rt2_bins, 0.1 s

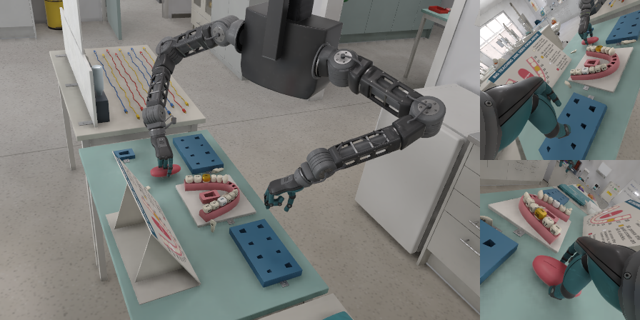R 367 -263 41, 0 1 -100, 49 87 1, 33, tips 15 14 124, 15 79 125, 6 45 63, -10 43 55. L 414 271 174, 1 0 -100, -50 86 0, 28, tips 15 -17 124, 15 -77 125, 6 -43 74, -10 -40 66. Base. Camera 1443 750 1082, -71 -44 -55, -58 81 9

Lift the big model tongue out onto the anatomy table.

0 128 129 127 128 128 128 208 128 128 128 128 128 128 128 128 128 128 128 128 128 128 128 128 128 128 180 128 128 128 128 128 128 128 128 128 128 128 128 128 128 128
